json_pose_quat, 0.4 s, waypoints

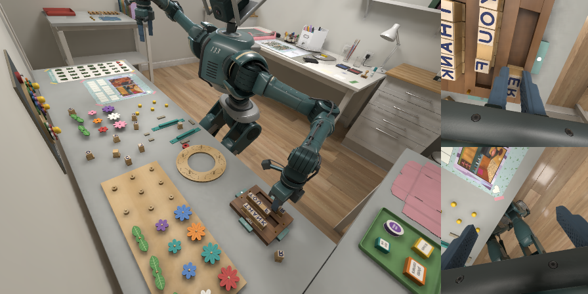R 331 -331 282, 0 -1 -100, -51 -86 1, 110. L 126 645 43, 1 0 -100, -97 -25 -1, 17. Base. Camera 517 865 598, -40 -64 -66, -90 42 13
{"right": {"position": [0.331, -0.331, 0.282], "rotation": [0.003, 0.965, -0.263, -0.001], "gripper": 0.110}, "left": {"position": [0.126, 0.645, 0.043], "rotation": [0.003, -0.791, 0.612, -0.003], "gripper": 0.017}, "base": [0.000, 0.000, 0.000]}

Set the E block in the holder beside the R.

{"left": {"position": [0.126, 0.646, 0.036], "gripper": 0.010}}
